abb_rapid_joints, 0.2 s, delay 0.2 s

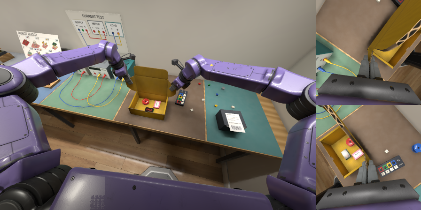R joints 113 29 67 92 91 60 -15, 578 -25 1021, 27 37 -89, 84 -55 3, 7. L joints 119 43 55 80 101 79 -67, 607 240 1019, 12 -25 -96, -94 -34 -3, 6. Torso joints 755. Base. Camera 123 8 1462, 59 7 -80, 12 -99 0
T_ROB_R: MoveAbsJ [112.7,29.4,67.2,92.5,91.5,60.1,-15.4], vmax, fine, tool0;
T_ROB_R: g_MoveTo 6.5;
T_ROB_L: MoveAbsJ [118.9,43.2,54.7,80.2,100.9,79.2,-67.3], vmax, fine, tool0;
T_ROB_L: g_MoveTo 6.5;
Set_torso [755.3];
Set_base [0.0,0.0,0.0];

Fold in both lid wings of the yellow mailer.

T_ROB_R: MoveAbsJ [118.8,24.9,62.2,98.4,81.1,59.7,17.4], vmax, fine, tool0;
T_ROB_R: g_MoveTo 4.0;
T_ROB_L: MoveAbsJ [123.2,47.1,52.3,91.7,94.7,71.4,-37.2], vmax, fine, tool0;
T_ROB_L: g_MoveTo 4.0;
